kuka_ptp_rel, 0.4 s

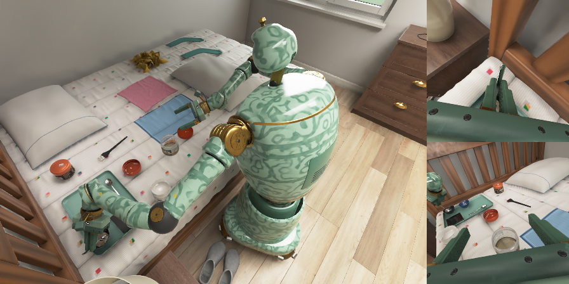R joints 105 6 -107 106 9 -38 -80, 502 213 211, 35 88 -32, 93 -37 0, 110. L joints -15 68 33 79 73 -117 -33, 270 777 94, -42 51 -75, 77 64 0, 7. Torso joints 124. Base. Camera -158 587 923, 48 -44 -76, -65 -76 2

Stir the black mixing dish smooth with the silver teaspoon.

R: PTP_REL {A1 -0.19, A2 -0.02, A3 -0.03, A4 -0.06, A5 -0.14, A6 -0.01, A7 0.00}
L: PTP_REL {A1 6.73, A2 5.99, A3 -12.23, A4 -6.94, A5 -1.70, A6 11.48, A7 -8.29}
L: GRIP(0.0)
SET_torso({t1 1.0})
